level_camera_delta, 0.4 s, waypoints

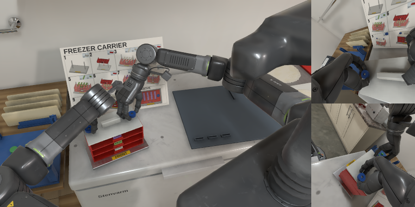R -86 645 620, 0 100 0, -69 0 -73, 27, tips 15 26 124, 24 68 125, 7 68 125, -10 40 66, -21 39 58. L -231 643 550, 1 100 1, 84 0 -55, 29, tips 15 -25 124, 23 -69 125, 6 -68 125, -10 -40 66, -21 -39 59. Base. Camera 782, 0 69 72, 100 0 0

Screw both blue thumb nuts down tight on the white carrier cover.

R500501500500496499494t500499500i500492500m500492500r499501500l500500502 L501501499499496501495t500500500i500507500m500507500r500500500l500500500 B500500500
